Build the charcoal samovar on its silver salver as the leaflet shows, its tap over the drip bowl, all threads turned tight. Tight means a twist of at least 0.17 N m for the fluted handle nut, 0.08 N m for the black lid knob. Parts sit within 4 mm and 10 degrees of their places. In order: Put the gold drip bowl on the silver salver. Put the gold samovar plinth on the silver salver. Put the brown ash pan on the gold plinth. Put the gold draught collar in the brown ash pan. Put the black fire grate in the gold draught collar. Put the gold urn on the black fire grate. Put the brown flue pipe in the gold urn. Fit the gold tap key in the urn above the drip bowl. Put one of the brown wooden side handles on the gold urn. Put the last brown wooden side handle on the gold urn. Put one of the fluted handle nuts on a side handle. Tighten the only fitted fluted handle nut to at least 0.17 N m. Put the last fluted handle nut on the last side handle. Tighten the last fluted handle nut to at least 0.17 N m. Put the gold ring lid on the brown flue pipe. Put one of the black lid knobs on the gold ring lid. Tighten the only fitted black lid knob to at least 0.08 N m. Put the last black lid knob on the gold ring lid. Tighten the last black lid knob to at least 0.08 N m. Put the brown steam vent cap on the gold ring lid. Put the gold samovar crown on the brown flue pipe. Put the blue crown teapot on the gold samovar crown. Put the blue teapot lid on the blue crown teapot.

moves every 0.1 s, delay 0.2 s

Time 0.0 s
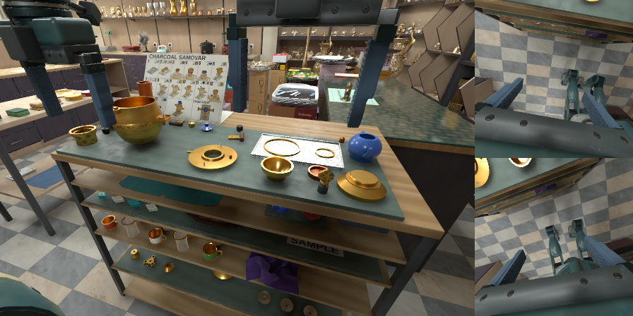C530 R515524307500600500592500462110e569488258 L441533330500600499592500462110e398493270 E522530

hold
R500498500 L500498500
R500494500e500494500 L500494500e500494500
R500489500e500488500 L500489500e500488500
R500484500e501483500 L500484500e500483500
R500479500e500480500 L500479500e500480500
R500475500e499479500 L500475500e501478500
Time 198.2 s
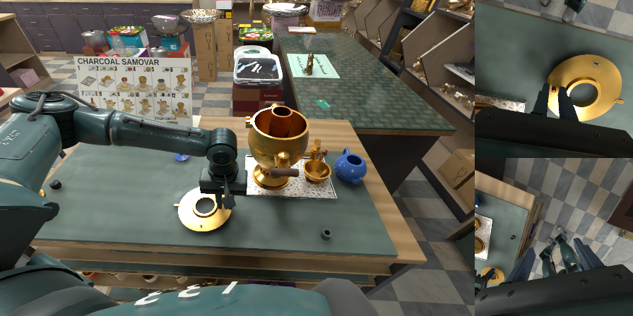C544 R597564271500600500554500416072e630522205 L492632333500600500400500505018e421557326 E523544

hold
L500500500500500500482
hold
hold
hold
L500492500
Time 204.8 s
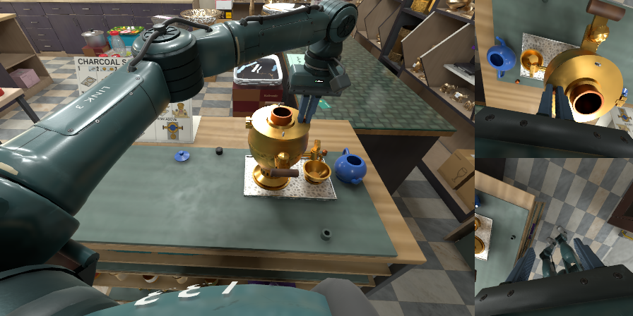C544 R597565271500600500554500416072e630522205 L542582363498600502400498506007e477534328 E523544

hold
L500500500500500500510
L500500500500500500509
hold
hold
L500497500
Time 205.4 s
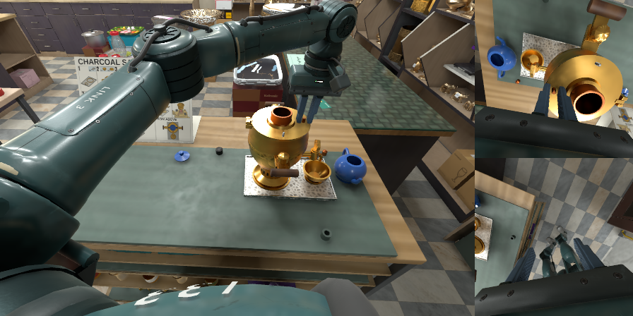C544 R597565271500600500554500416072e630522205 L542582364498600502400498506017e477534328 E523544

L500491499
L500487499
L500487500
L500491500
hold
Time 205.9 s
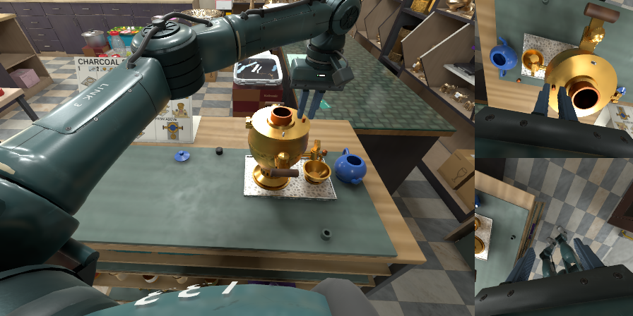C544 R597565271500600500554500416072e630522205 L542578363498600502400498506016e477533328 E523544

hold
hold
L496486502500493500522
L490474505500483500500
L480477510500469499500
L471489514500457499500e477492505
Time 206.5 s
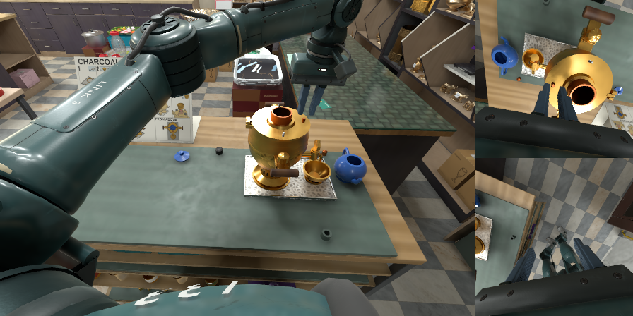C544 R597565271500600500554500416072e630522205 L541574364498600502400498501017e477530327 E523544

L467497516500452499500
L467502516500451499500
L468504516501450499500
L468504516501450499500
L468504515500451499500e476499503
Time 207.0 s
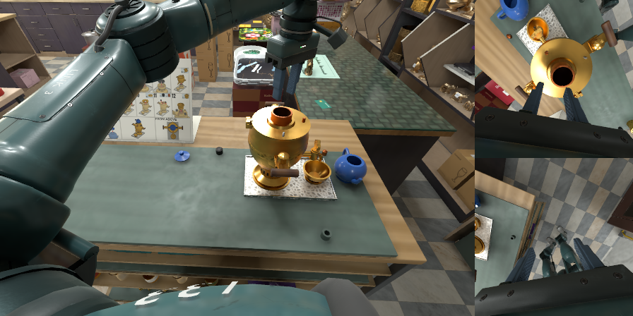C544 R597565271500600500554500416072e630522205 L527568371498600500428499431038e466527330 E523544

L468504516500451499500
L468503516501451499500
L468505516501450500500
L468506516501450500500
L468509516501450499500e480503500
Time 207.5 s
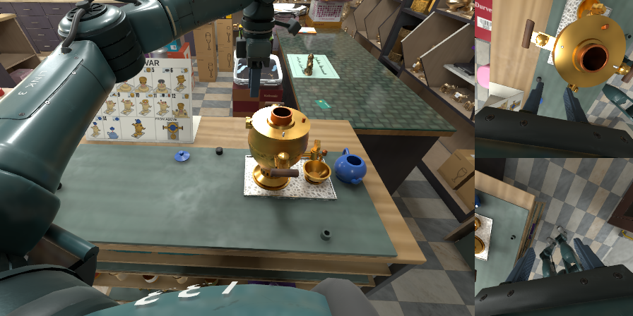C544 R597565271500600500554500416072e630522205 L509570380500600500515500401038e453529332 E523544

L468515516501451499500e480503499
L469521515501453499500
L473530513501459500500
L479538510500468500500
L488543507500480500500
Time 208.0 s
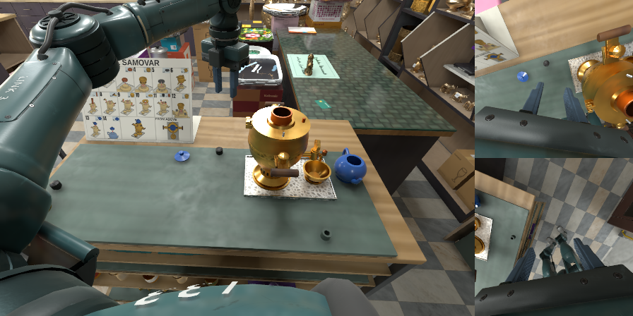C544 R597565271500600500554500416072e630522205 L491578388500600500589500454038e442532332 E523544

L494544504501490500500
L498544501
L499543500e501517501
L500543500e503516500
L500543500e505518500
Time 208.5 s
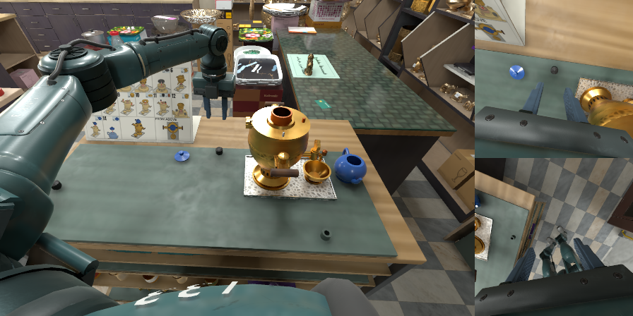C544 R597565271500600500554500416072e630522205 L484601392499600500599501487038e439543333 E523544

L500538500
L500530500
L500516500
hold
hold
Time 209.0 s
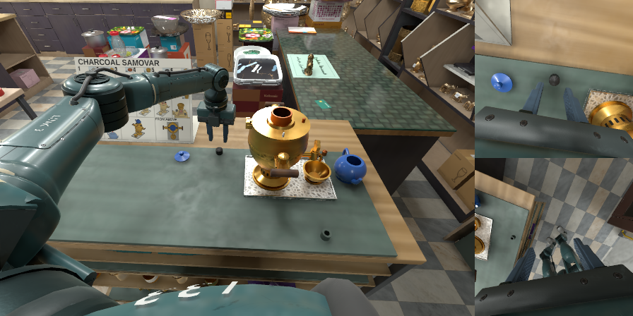C544 R597565271500600500554500416072e630522205 L484622392499600500599501487038e441552332 E523544

L501510500
L502520500
L501524499
L500520500
L500512500500500499500
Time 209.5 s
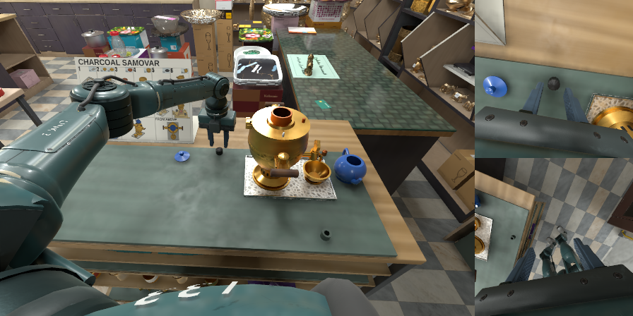C544 R597565271500600500554500416072e630522205 L485628392499600500599501487038e443555332 E523544

hold
L500500500
hold
L500500500500500500497
hold
L500500500500500500497
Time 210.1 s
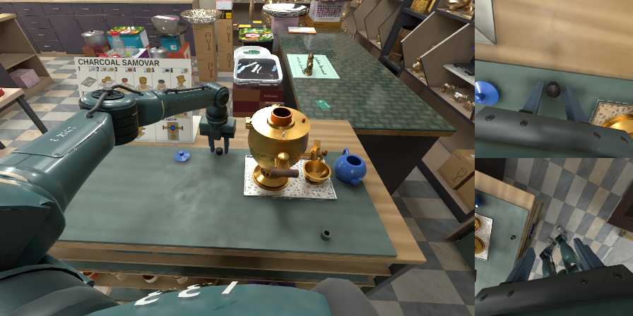C544 R597565271500600500554500416072e630522205 L485634391500600500599500487038e444558332 E523544

hold
L500500500500500500497
hold
L500500500500500500497
hold
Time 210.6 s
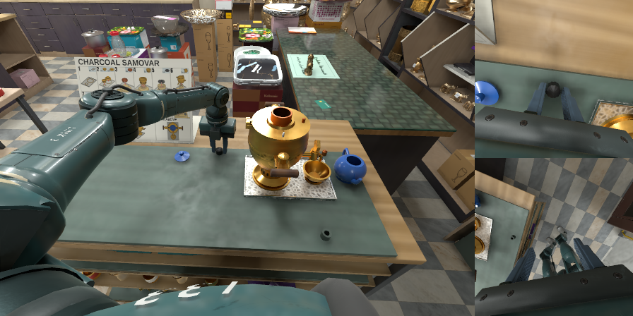C544 R597565271500600500554500416072e630522205 L485634391500600500599500487029e444558332 E523544

L500500500500500500497
hold
L500500500500500500497
hold
L500498500
L500485500
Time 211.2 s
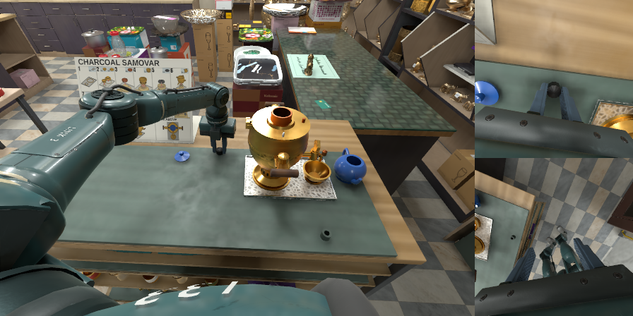C544 R597565271500600500554500416072e630522205 L485634391500600500599500487024e444558332 E523544

L500471500
L500463500e492479503
L500459500
L500457500
L500458500
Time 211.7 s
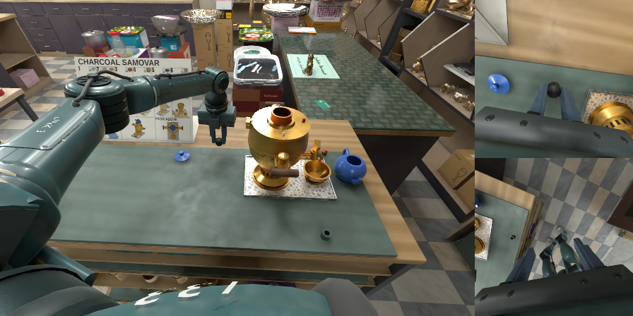C544 R597565271500600500554500416072e630522205 L485620392500600501599500487024e441552332 E523544

L501458500
L501457499499498500500
L504457495499495500500
L508458491500491500500e501478500
L514461485500484500500
